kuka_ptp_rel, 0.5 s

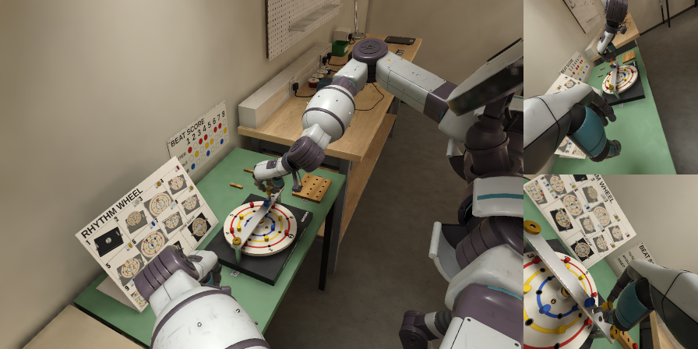R joints 130 35 -115 124 43 -82 82, 681 -81 166, 16 -33 -93, 98 18 10, 4, tips 21 40 153, 24 73 155, 9 55 79. L joints 133 82 -109 111 117 -58 -46, 605 388 214, 1 0 -100, -40 92 -1, 40, tips 22 -28 153, 34 -88 155, 9 -89 154. Torso joints 444. Base. Camera 246 748 923, 39 -70 -60, -89 -46 -4

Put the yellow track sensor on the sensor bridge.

R: PTP_REL {A1 -0.33, A2 -0.05, A3 -0.09, A4 -0.14, A5 -0.34, A6 0.07, A7 0.09}
R: GRIP(0.0)
R: SET_thumb({thumb_x 1.8, thumb_y -0.7, thumb_z 0.3})
R: SET_middle({middle_x 0.0, middle_y 0.9, middle_z -1.0})
L: GRIP(40.5)
